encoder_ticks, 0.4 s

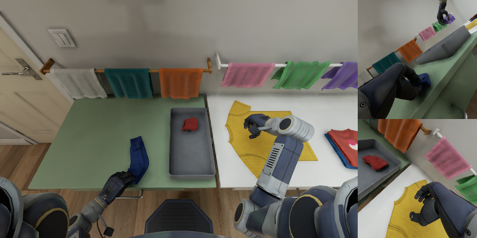R joints 27 9 2 108 20 -85 -31, 443 -324 972, 0 0 -100, 100 9 0, 37, tips 15 21 124, 21 73 125, 4 73 125, -13 73 122, -28 76 109. L joints 5 -32 32 78 106 -72 -125, 263 228 823, 53 -34 -78, -66 41 -62, 0, tips 16 -43 122, 22 -58 125, 4 -58 124, -13 -53 121, -28 -55 109. Torso joints 708. Base. Head 0 55. Camera 104 0 1559, 57 0 -82, 0 -100 0
2356,2148,2073,3272,2270,1084,1701,37,15,21,124,21,73,125,4,73,125,-13,73,122,-28,76,109,2108,1683,2409,2940,3257,1228,622,0,16,-43,122,22,-58,125,4,-58,124,-13,-53,121,-28,-55,109,708,0,0,2048,2048,2674

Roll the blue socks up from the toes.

2356,2147,2073,3271,2270,1085,1700,37,15,21,124,21,72,125,4,73,125,-13,73,122,-28,75,109,2074,1624,2369,3102,3136,1377,790,0,17,-59,115,21,-46,121,5,-53,122,-13,-54,121,-28,-55,109,709,0,0,2048,2048,2674
